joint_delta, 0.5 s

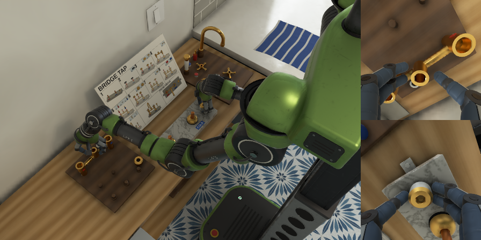R joints -21 -5 102 -29 -71 -130, 472 -127 47, -1 0 -100, -90 43 1, 36, tips 0 -28 145, 12 26 146, -12 25 146. L joints 10 27 68 -27 -64 -135, 672 367 94, 0 0 -100, 65 76 0, 41, tips 0 30 145, 12 -28 146, -12 -29 146. Torso joints 780. Base. Camera -10 644 1262, 35 -44 -83, -78 -62 0

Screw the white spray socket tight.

R476500500521529453502t500500500i500501500m500502500 L500499501500500500501t500501500i500500500m500500500 B500500500
